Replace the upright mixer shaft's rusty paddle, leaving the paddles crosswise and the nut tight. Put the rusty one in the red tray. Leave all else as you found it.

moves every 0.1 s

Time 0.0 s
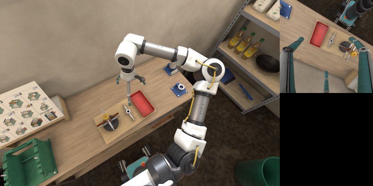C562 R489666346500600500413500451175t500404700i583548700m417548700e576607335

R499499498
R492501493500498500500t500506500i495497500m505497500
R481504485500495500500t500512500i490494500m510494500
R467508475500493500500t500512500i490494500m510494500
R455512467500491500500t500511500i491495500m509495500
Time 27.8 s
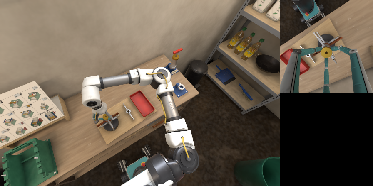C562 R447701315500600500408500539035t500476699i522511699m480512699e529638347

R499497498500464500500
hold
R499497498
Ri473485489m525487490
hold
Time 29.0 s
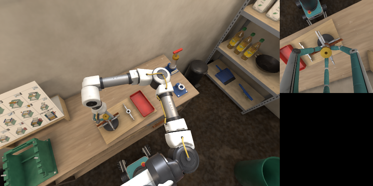C562 R447701315500600500411500546041t500473699i524512699m477514699e529638347

R500499499500567500500t500494500m494503500
R500499499500567499500t500496500m496502500
R500499498500567499500i501501500m498500500
R499499499500567500500
R499499498501567500500e503491499
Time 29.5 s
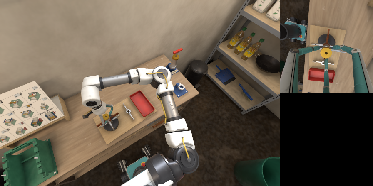C562 R447701315500600500487500599052t500467699i528516700m472516699e529635346

R500499499500567500500
R500499499500567500500
R500499499500568500500
R500499499500568500500e503492499
R500499498500567500500
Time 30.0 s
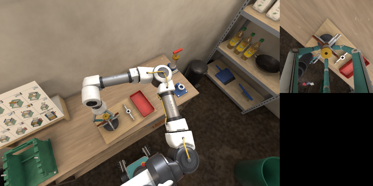C562 R447701315500600500575500566052t500467699i528516700m472516699e530632346

R500499498500567500500
R500499499500567500500
R499498499500567499500e502490498
R499499499500567499500
R499499498500567499500
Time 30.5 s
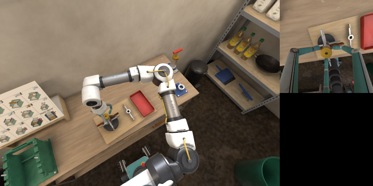C562 R447701316500600499599500485052t500467699i528516700m472516699e530628345

R500499498501567500500
R500499498501567500500e503487497
R500499499500568500500
R499499499500568500500
R499499499500564500500t500502500i497499500m502499500
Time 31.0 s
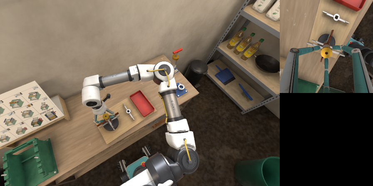C562 R447702316500600500534500406052t500467699i528516700m472516699e531623344

R499499499500547500500t500508500i492496500m507496500
R500499498500527500500t500511500i489494500m510494500
R500499498500512500500t500511500i490494500m510494500
Rt500501500i497499499m501500500
Rt500507497i488494495m510494496
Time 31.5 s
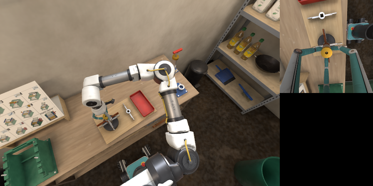C562 R447701316500600500492500400037t500475700i523512701m479513700e531621343

Rt500515494i478488491m519488492
Rt500520493i472485489m525485490
Rt500516495i477488491m520488492
R499498499500487500500t500513497i481490494m516490495
R499498499500466500500e501506503
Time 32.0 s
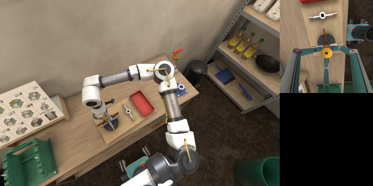C562 R447702316500600500499500400035t500476699i521512699m479512699e531621344

R499498499500446500500m517491494
R499498499500434500500t500514496i480489493m519490493
R499497498501430500500t500513497i481489494m517491494
R500497498501429500500e500510503
R500497498500429500500t500512497m518490494
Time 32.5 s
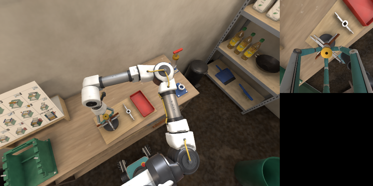C562 R447701315500600500580500440035t500476699i521513699m479512699e531625344

R500497499500429500500t500514496i479487493m521489493
R500497499500429500500t500513497i482488494m518491494
R500497499500429500500t500513496i481487493m520490493e502511503
R499497498500428500500t500516495i479486492m523489492
R499497499500428500500t500518494i476485490m525488490
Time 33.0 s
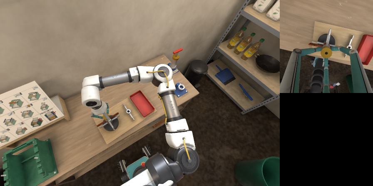C562 R447701315500600500592500538035t500476699i521513699m479512699e530630346

R499497499500429501500t500519494i475484490m527487490
R500497499500429501500
R500497499500429501500e502508502
R499497499500428500500
R499497499500428500500
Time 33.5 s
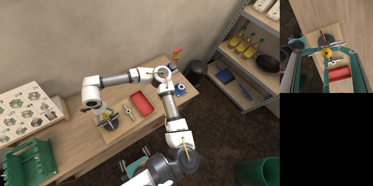C562 R447701315500600500515500599035t500477699i520512699m479511699e530634346

R499497499500429500500
R499497499500429500500
R499497499500429500500e500506501
R499497499500428500500
R499497499500428500500
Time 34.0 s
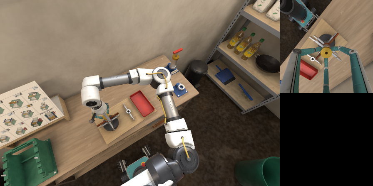C562 R447701315500600500423500564035t500476699i521512699m479511699e529637347

R499497499500441500500
R499497499500463500500
hold
hold
hold
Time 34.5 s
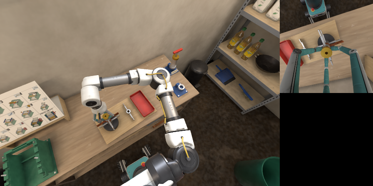C562 R447700315500600500403500526035t500476699i521511699m480512699e529639347

hold
R500489499500502500500
R500481502500505500500
R500481512500510500500t500517495i477487491m523488491
R500490525500514500500t500514496i479489492m520489492
R500505540500518500500t500512497i482490494m518490494
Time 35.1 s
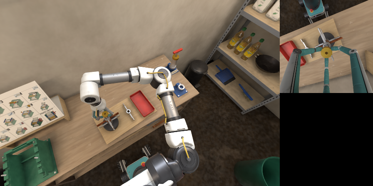C562 R447696318500600500405500532035t500476699i521512699m480513699e530637347

R500517551500519500500t500513496i480490493m519489493
R500527556501520500500t500515496i477488492m521488492e514512504
R500532557501519500500t500518495i475487491m524486491
R500536556501519500500i474486490m525486490
R501540555501519500500
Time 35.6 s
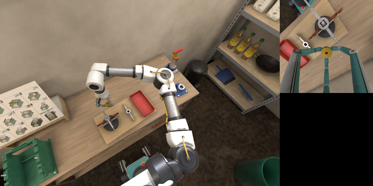C562 R447707342501600499419501559034t500477699i521512699m480512699e535642348

R501543552501520500500
R501546549501520501500
R500549544501520501500
R500552537501519500500
R500552525501515500500
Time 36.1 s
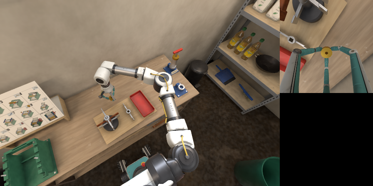C562 R447727362500600499440501580034t500477699i521512699m480512699e535652348

R500547513501511500500
R500536504
R500525500
R500513499
Rm525485490
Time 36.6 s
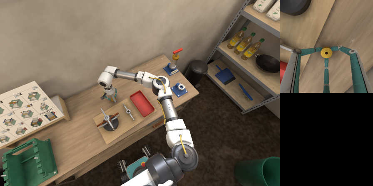C562 R447742366500600500448500585034t500476699i521512699m480512699e534659348

R500500499
hold
hold
R500500499500501500500t500509498i487493496m513492496
R500499499t500501500i500500501m500500501
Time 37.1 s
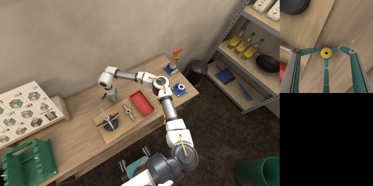C562 R447743366500600500448500585035t500476699i521512699m479512699e534660348

R500492499t500499500i501500500m499501500
R499481498t500499500i501501500m499501500
R499465494500503500500t500498499i501501499m499501499
R499451487500506500500t500498500i502501500m498501500
R500444476500509500500t500495500i505503500m495503500
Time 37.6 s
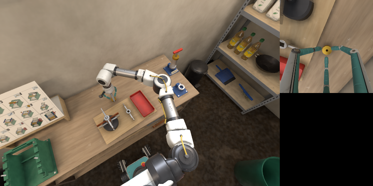C562 R447731364500600500452500588042t500472699i524513699m476514699e535655348

R499442466500510500500t500495501
R500445457500511499500i503502500
R500449451500511499500
R499453447500512499500m499500500e498474498
R499455444500512500500
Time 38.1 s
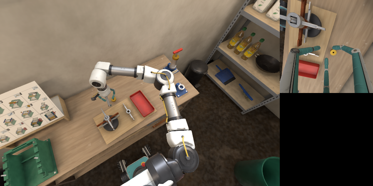C562 R447711348500600500465500594051t500468699i528516700m472516699e535644348

R499459441499512500500
R499463439499511500500
R500468439499511499500
R500474442500512499500
R500487452500512499500
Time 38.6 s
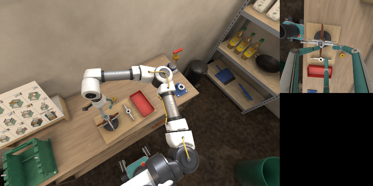C562 R447697324500600500481500598051t500468699i528516700m472516699e531636347

R500498465499511500500
R500503480499508500500
hold
hold
hold
hold
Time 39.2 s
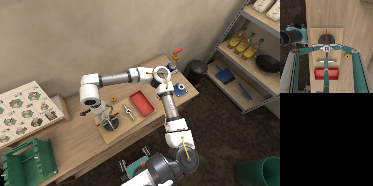C562 R447697315500600500492500600051t500468699i528516700m472516699e529635347

R500509500500499500500
R500518500500498500500
R500525500
R500524499
R500521499
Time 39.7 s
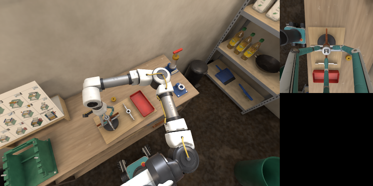C562 R447705315500600500490500600051t500468699i528516700m472516699e529639347

R500515499t500503500i497499500m502499500
R500510499t500508500i493496500m507496500
Rt500512500i489494500m510494500
Rt500512500i490494500m510494500
Rt500501499i498499499m502499499
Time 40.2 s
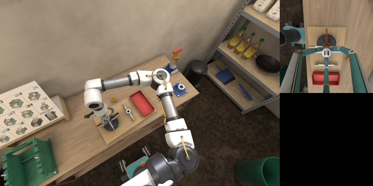C562 R447708316500600500490500600032t500478700i520512700m480511700e530641348

Rt500505497i491494496m508496497
Rt500511495i484490493m514492494
R499499498t500514496i482489493m517491494
hold
R499492498
R500481499t500512497i484490494m515491495
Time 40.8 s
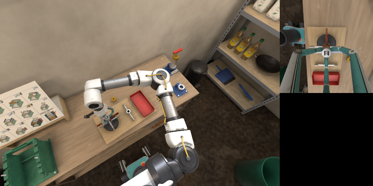C562 R447708315500600500490500600030t500479698i519511699m481511699e529641347

R500470499
R500463498
R498458497t500514496i481488493m518491494e498477496
R494455494t500516495i479487492m521489492
R487459488t500518494i476485490m523487491
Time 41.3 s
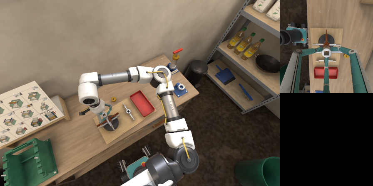C562 R446692314500600500490500600030t500479698i519511699m481511698e529633346

R477470480
R467489473m523487491
R459508466
R455525464
R455536463500501500500
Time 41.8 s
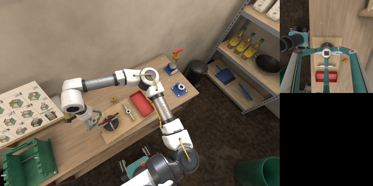C562 R432692303501600500490500600030t500480698i519511699m481511698e513630340

R458544466
R462549468
R466553471
R469556473
R473560477
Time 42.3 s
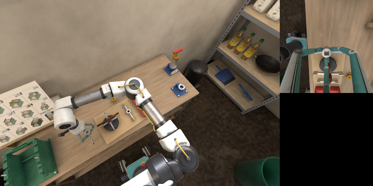C562 R417714291501600499491501600029t500480698i519511699m481511698e496641333

R478562481501501501500
R485560486
R492554492
R496543496
R499531498
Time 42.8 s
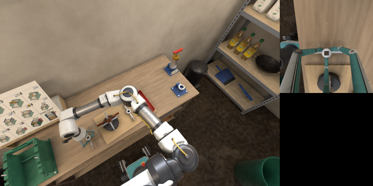C562 R412736287501600500492500600029t500480698i519511699m481511698e490654329

R500519498
hold
hold
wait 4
R501499500
hold
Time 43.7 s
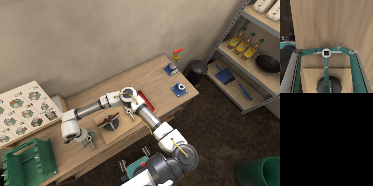C562 R412741287500600500492500600029t500479698i519511699m481511698e489657329

hold
hold
Rt500517495i475486490m523487491
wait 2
R500500499500499500500t500508498i487493496m512493496
R500499499t500499500i500499500m501500500
R500492499i501500500m499500500
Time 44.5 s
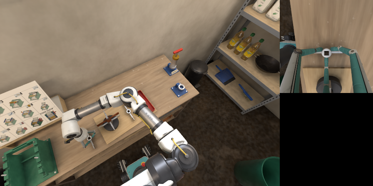C562 R412742287500600500492500600030t500479698i519511699m481511699e490657329

R500483499t500499500i501501500m499501500
R500467499500497500500t500499500i501501500m499501500
R502453500500494500500t500498500i502501500m498501500
R506443504500490500500t500492500i506503500m494504500
R511439507500489500500i506503500m494504500
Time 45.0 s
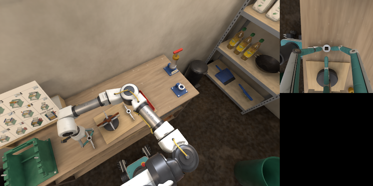C562 R413728288500600500485500599040t500474698i523513699m477513699e491650330

R518439513500488500500t500494501m495503500e520466512
R525442518500487500500i502501500
R532448524500487499500m499500501
R538455529500486499500
R543464532500487499500
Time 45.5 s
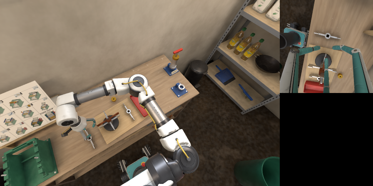C562 R423705296500600500467500595051t500468699i528516699m472516700e503637337

R547472535500487499500
R549480537500487499500
R548487536500487499500
R542493531500487499500
R532497523500487500500
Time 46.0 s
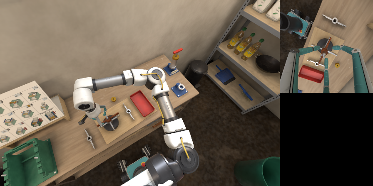C562 R441697310500600500452500587051t500468699i528516699m472516700e524635345

R519499514
hold
hold
hold
hold
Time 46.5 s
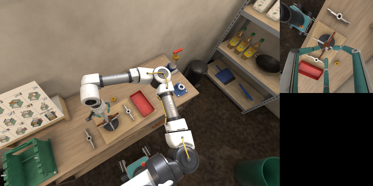C562 R447697315500600500443500582051t500468699i528516699m472516700e529636347

hold
R500509499500499499500
R501519500
R501529500
R500533500
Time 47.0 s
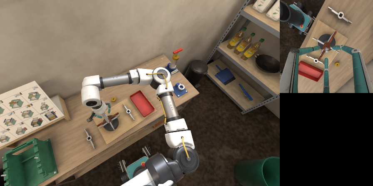C562 R448702315501600499443501582051t500468699i528516699m472516700e529639347

R499532499e505515503
R500529499
R500522499
R500516499t500503500i498499500m503498500
R500510498t500508500i493496500m508496500
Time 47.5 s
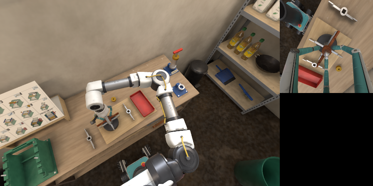C562 R448713315501600499443501582050t500469699i527516699m473516700e530644348

R499505499t500512500i490494500m511494500
Rt500512500i490494500m511494500
Rt500505500i496498500m505497500
Rt500504498i495497498m506497497
R500500499t500512495i485491494m515491493
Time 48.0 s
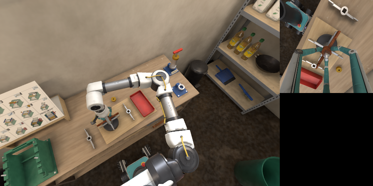C562 R448715316501600499443501582032t500478700i521512700m482511700e530645348

Rt500520493i475486490m524486489
Rt500522492i473485489m526485489
R500493498t500521493
R499481498
R499470498i474483490
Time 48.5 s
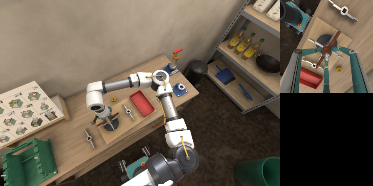C562 R448713315501600499443501582029t500480698i519512699m483511699e530644347

R499463498
R500460499
R499458499
R502457500500504500500
R504453501501510500500
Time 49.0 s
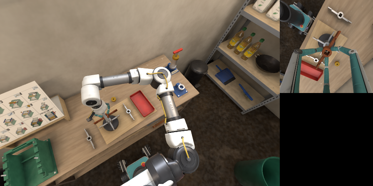C562 R448698316500600500444501583029t500480698i520512699m483511699e530636347

R513451507501517500500
R523450514500522500500
R535455522500524500500e541476500
R544463528500525500500
R549472531500525500500
